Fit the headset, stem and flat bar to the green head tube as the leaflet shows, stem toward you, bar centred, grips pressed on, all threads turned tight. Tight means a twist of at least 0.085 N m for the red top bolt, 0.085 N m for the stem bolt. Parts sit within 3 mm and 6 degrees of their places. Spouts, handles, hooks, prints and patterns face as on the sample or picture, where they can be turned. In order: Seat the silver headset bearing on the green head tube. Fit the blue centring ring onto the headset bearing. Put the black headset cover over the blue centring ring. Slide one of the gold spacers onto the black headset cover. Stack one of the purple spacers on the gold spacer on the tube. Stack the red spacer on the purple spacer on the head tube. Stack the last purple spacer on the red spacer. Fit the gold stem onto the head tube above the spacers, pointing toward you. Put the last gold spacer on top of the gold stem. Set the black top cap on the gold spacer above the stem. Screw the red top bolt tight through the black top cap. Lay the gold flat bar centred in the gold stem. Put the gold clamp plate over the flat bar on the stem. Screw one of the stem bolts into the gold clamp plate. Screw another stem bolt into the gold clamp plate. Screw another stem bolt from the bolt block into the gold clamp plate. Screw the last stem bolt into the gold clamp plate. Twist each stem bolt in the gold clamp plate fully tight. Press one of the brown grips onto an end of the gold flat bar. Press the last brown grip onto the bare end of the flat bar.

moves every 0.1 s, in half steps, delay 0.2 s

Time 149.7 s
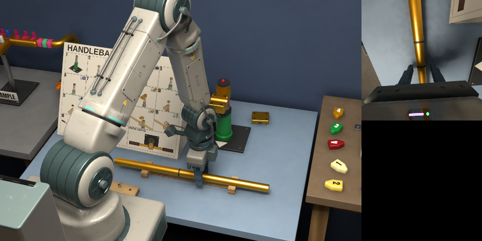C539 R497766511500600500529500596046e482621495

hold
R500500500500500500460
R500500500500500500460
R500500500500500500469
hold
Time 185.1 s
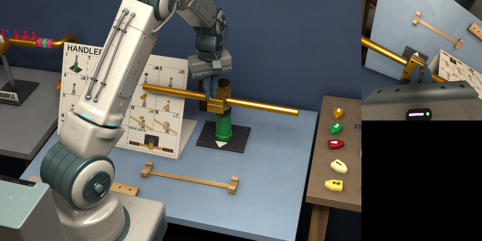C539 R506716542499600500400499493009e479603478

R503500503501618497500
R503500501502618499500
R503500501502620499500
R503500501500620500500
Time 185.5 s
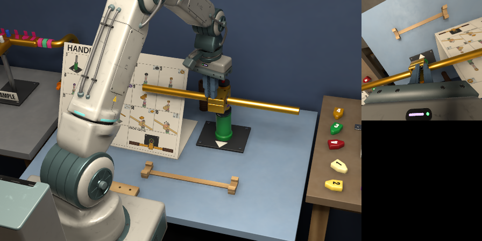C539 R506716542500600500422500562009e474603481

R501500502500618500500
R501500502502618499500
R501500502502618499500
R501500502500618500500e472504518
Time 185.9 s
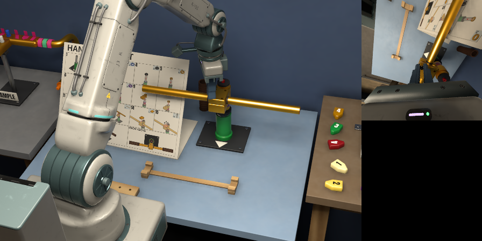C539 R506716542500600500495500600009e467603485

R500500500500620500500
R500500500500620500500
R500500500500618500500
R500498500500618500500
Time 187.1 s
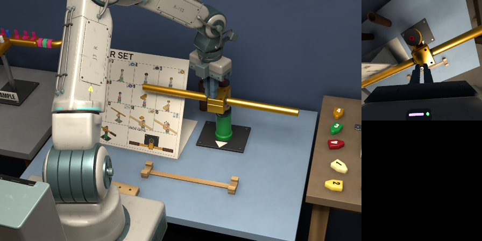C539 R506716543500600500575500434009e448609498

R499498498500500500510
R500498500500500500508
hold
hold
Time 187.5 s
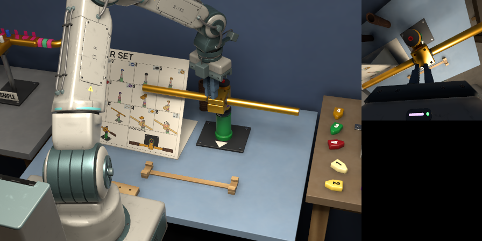C539 R507716543500600500575500433017e448609498

R500500500498492501500
R499500498498452501500
R499498498500410500500
R502496499500386500500
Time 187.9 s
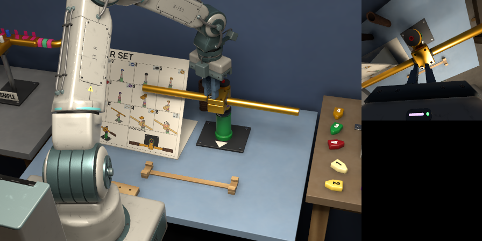C539 R506716543500600500583500444017e449609497

R502496499500382500500
R500498500500380500500
R500498500500380500500
R500498500500382500500
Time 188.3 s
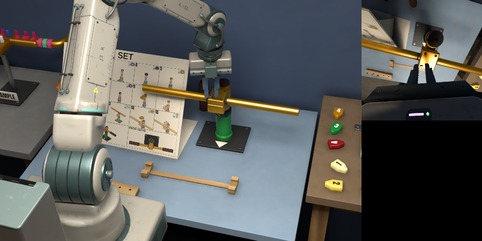C539 R506716543500600500597500523017e455605493

R501500502500382500500
R500500500500382500500
R500500500500382500500e538494476
R500500500500382500500
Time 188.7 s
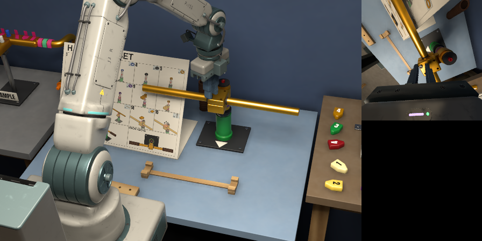C539 R507716543500600500547500588017e462603488

R502500499500380500500
R500500500498380501500
R500500500498382501500
R500500500500382500500
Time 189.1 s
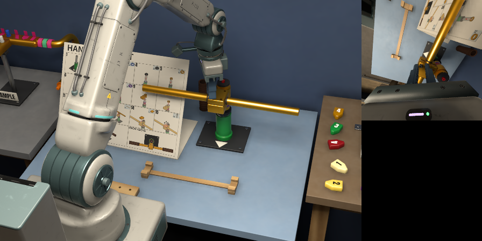C539 R507716543500600500464500593017e469603484

R502500499500382500500
R500500500500382500500
R500500500500382500500
R500500500500380500500
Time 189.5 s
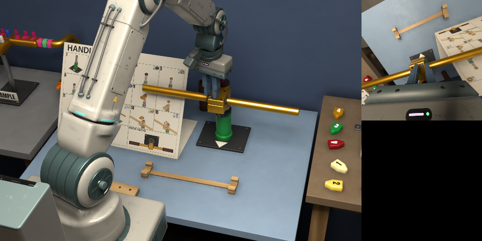C539 R507715543500600500411500545017e474603481

R500500500499380498500
R500500500497382499500
R500502500498382501500
R500502500500382500500e541512478
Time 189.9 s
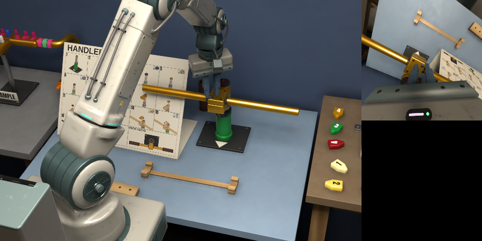C539 R507716543500600500408500462017e480603477

R499500498500382500500
R499498498500382500500
R500500500498380501500
R501502502498380501500
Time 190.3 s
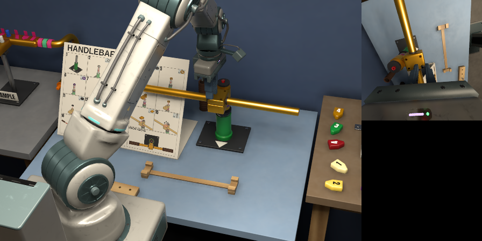C539 R506715543500600500477500403017e490606472

R500502500500382500500
R500502500500382500500
R499502498500382500500
R500504500498382501500
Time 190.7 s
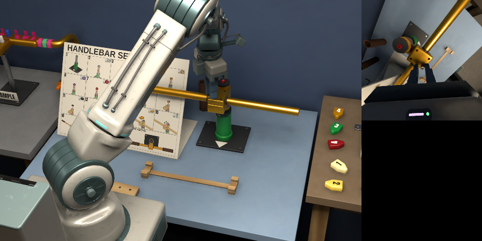C539 R506716543500600500549500413017e495609469

R500504500498390501500
R501502502500428500500
hold
R500500500500494500500
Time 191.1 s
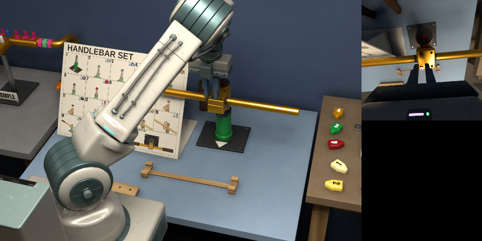C539 R507716543500600500598500478017e503614466

R500500500500500500500
hold
R497500499
R496500499500500500483
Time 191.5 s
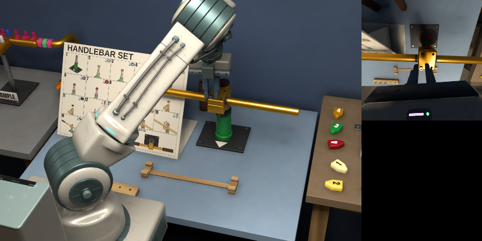C539 R507716543500600500598500480017e503614466

hold
hold
hold
R500498500500508500500
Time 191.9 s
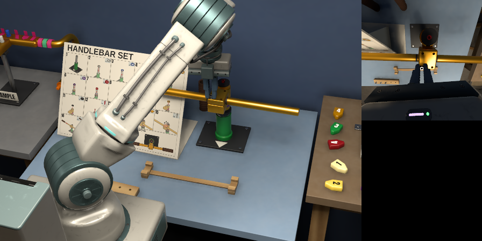C539 R506716543500600500598500480008e503614466

R500498500500548500500
R500498500500590500500
R500498500502614499500
R500498500502618499500
R500498500502618499500
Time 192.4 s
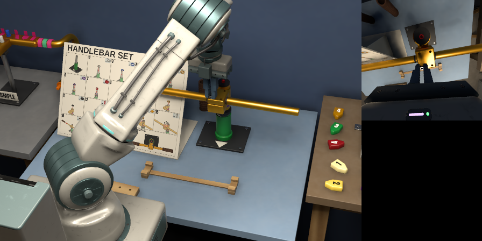C539 R506716543500600500581500441008e498611468

R500498500500618500500e468482517
R500498500500620500500
R500500500499620498500
R500500500499618498500
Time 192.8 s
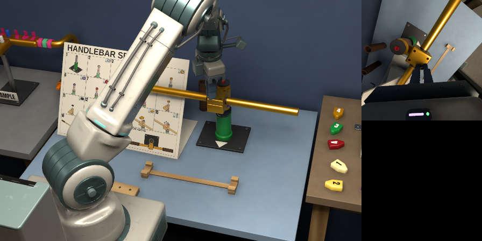C539 R506716543499600500520500402008e493608471

R500498500500618500500
R502498499500618500500
R502500499502620499500
R503500501501620497500
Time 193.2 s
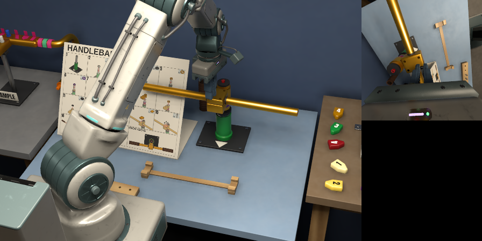C539 R506716543499600500431499427008e484604476

R501498502502618499500
R501498504500618500500
R503500501500618500500
R503500501502618499500
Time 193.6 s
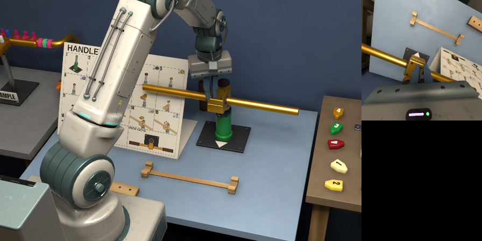C539 R506716542500600500400500493008e479603478

R503500501501618497500
R503500503499620498500
R501500502500620500500
R503500501502618499500e474502515
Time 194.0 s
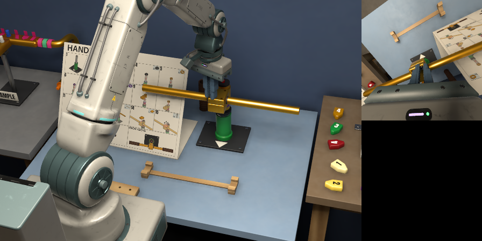C539 R506716542500600500437500577008e470603484

R503500501502618499500
R503500501502618499500
R501500502500620500500
R500498500500620500500
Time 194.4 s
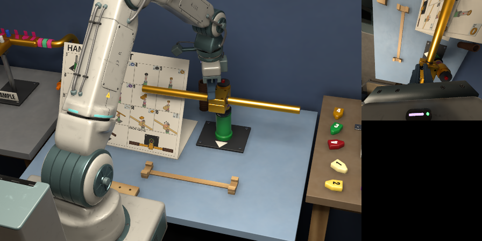C539 R506717542500600500506500600008e466603486

R500500500500618500500
R500500500500618500500
R499498498500618500500
R499498498500618500500
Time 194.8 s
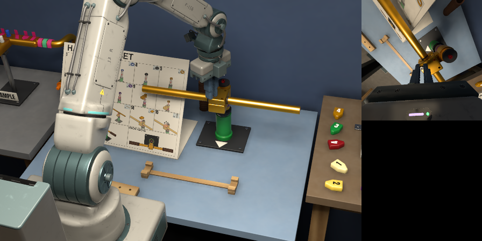C539 R507717543499600500579500561008e459605491

R499498498499618498500
R499498498497620499500
R497498499498612501500
R499498498500572500500
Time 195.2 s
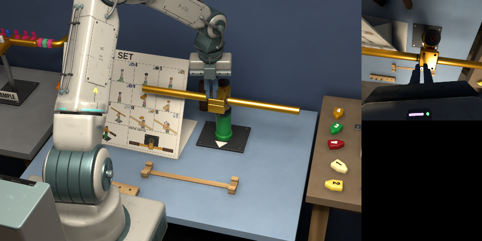C539 R507717543500600500596500471008e450608496

R499498498
R499498498500504500500
hold
R499498498500500500510
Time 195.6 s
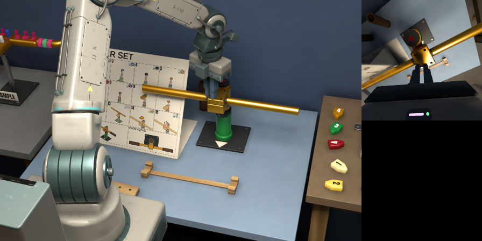C539 R507717543500600500575500434008e447610498

R499498498500500500509
hold
hold
R501500502498492501500
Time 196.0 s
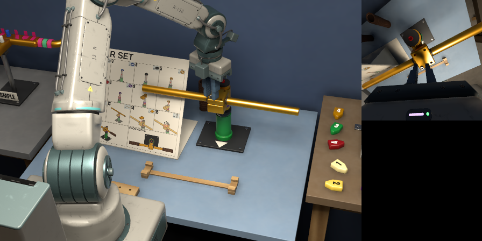C539 R506717543500600501575500433018e447609498

R500498500498452501500
R500498500500408500500
R502496499500386500500
R502496499500382500500
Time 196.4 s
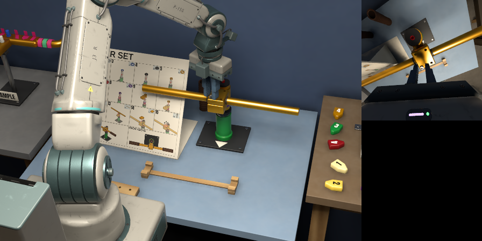C539 R506716543500600500583500444017e448609498

R500498500500382500500e537482473
R500500500500382500500
R502500499500382500500
R501500502500380500500
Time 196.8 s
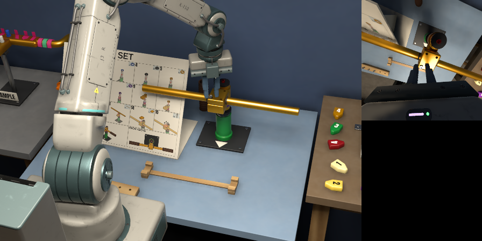C539 R506716543500600500594500533017e457605491

R501498502500380500500
R500498500500382500500
R500500500500382500500
R500500500500382500500
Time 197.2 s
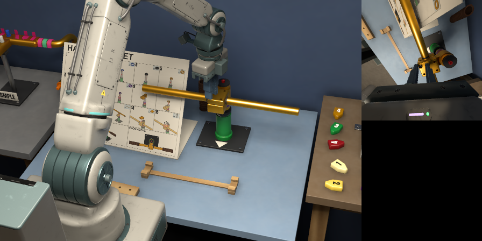C539 R507716543500600500547500588017e462604488

R500500500500382500500
R500500500498382501500
R500500500498380501500
R500500500500380500500
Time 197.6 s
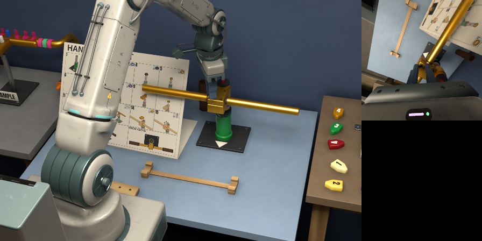C539 R507716543500600500455500589017e470603483

R501500497500382500500
R502500499500382500500
R500502500498382501500
R500502500500382500500
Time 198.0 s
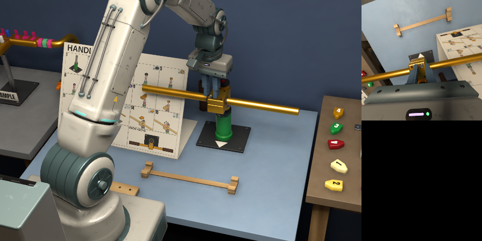C539 R507716543500600500406500535017e475603480

R500500500500382500500e539508478
R500500500500380500500
R500500500500380500500
R500500500500382500500
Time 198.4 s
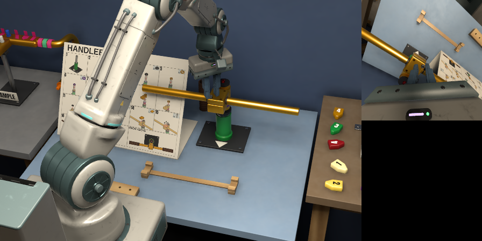C539 R507716543500600500417500444017e484605475

R500500500499382498500
R500500500497382499500
R500500500498382501500
R500500500498382501500
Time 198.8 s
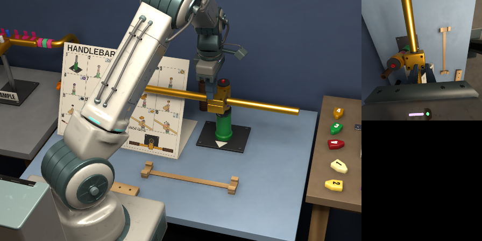C539 R507716543500600500477500403017e489606472

R500502500500380500500
R498504501500380500500
R500504500500382500500
R499504498498390501500e540530482
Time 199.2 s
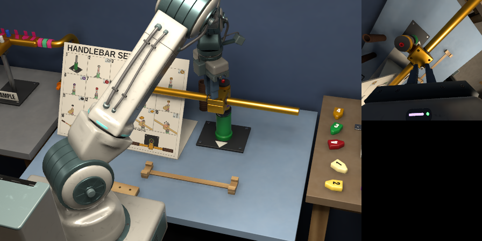C539 R507716543500600500567500426017e498611468

R500502500498428501500
hold
hold
R499500498
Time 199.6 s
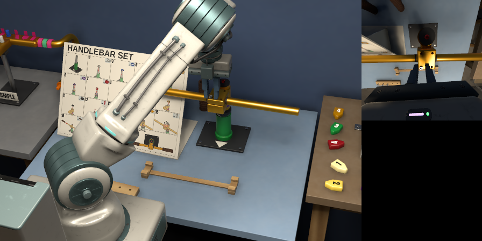C539 R507717543500600500598500478017e504615466

hold
R500500500500500500500
R498500501
R496500499
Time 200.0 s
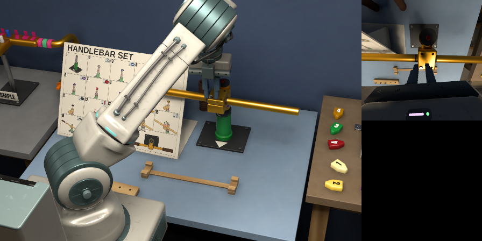C539 R507716543500600500598500480017e504615466

R497500499500500500483
hold
R500500500
hold
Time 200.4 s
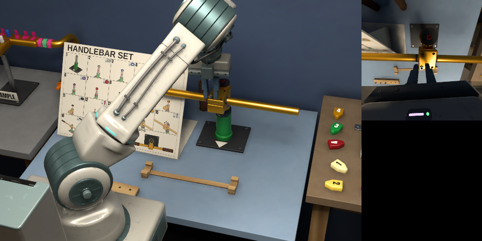C539 R506716543500600500598500480015e504615466

R500500500500526500500
R500500500502570499500
R500500500502604499500
R500500500502616499500
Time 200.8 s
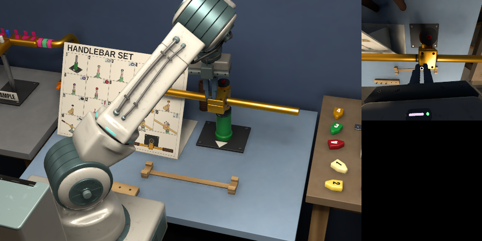C539 R506717543500600500597500474009e503614466

R500500500500620500500
R500500500500620500500
R500498500500618500500
R500500500499618498500
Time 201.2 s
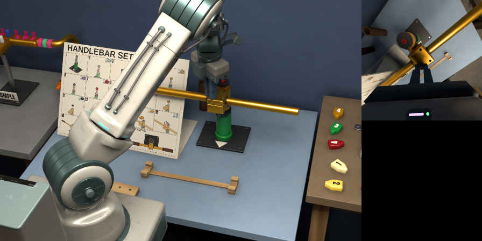C539 R506717543500600500550500413009e496610469

R500500500499618498500
R501500502500618500500
R503498501502620499500
R503500501502620499500
